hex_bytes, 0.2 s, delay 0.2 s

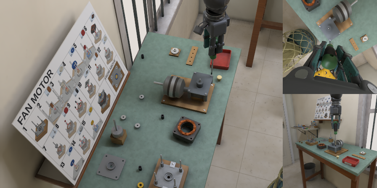R 163 1025 948, 1 100 0, -30 1 95, 31. Camera 1278, -8 80 59, 100 9 0

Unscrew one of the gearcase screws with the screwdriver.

800800800800800800D2E
